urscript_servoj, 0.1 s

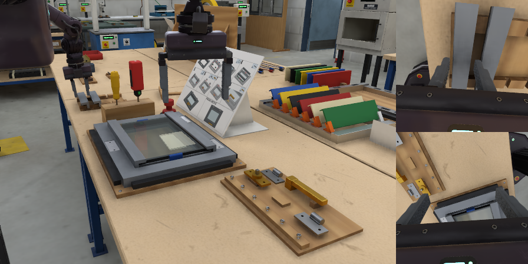R joints 133 58 -129 129 -76 16 81, 377 -242 267, 0 0 -100, -96 26 0, 110. L joints 89 98 -123 73 -53 12 -24, 262 672 56, 6 -1 -100, 100 -4 6, 40. Torso joints 851. Base. Camera 96 -838 452, 40 84 -37, 90 -43 0
servoj([2.3231, 1.0127, -2.2493, 2.2510, -1.3235, 0.2783, 1.4081]) # right
rq_move(0) # right
servoj([1.5518, 1.7136, -2.1542, 1.2710, -0.9303, 0.2016, -0.4183]) # left
rq_move(162) # left
set_torso([0.851])
set_base([0.000, 0.000, 0.0000])

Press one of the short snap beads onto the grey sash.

servoj([2.3242, 1.0146, -2.2499, 2.2526, -1.3243, 0.2779, 1.4077]) # right
servoj([1.5380, 1.6987, -2.1825, 1.2673, -0.8825, 0.2133, -0.3963]) # left
set_base([0.000, 0.000, 0.0002])
